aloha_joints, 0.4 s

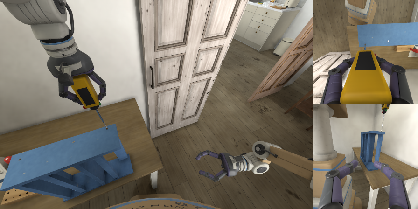R joints 26 42 -66 54 -65 70 68, 250 -194 249, -1 100 1, 100 1 3, 39, tips 0 -27 146, 0 28 146. L joints 138 18 -121 102 -67 42 99, 373 191 534, -1 1 -100, -34 94 1, 35, tips 0 25 145, 0 -26 146. Torso joints 746. Base. Camera 94 -4 814, 66 -2 -75, -4 -100 0
[2.414, 0.319, -2.118, 1.784, -1.178, 0.730, 1.733, 0.27, 0.000, 0.025, 0.145, 0.000, -0.026, 0.146, 0.460, 0.735, -1.151, 0.945, -1.127, 1.229, 1.186, 0.31, 0.000, -0.027, 0.146, 0.000, 0.028, 0.146, 0.746, 0.000, 0.000, 0.000]

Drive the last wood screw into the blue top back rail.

[2.404, 0.314, -2.117, 1.791, -1.177, 0.717, 1.742, 0.16, 0.000, -0.013, 0.126, 0.000, 0.026, 0.113, 0.461, 0.734, -1.152, 0.944, -1.127, 1.230, 1.186, 0.31, 0.000, -0.027, 0.146, 0.000, 0.028, 0.146, 0.746, 0.000, 0.000, 0.000]
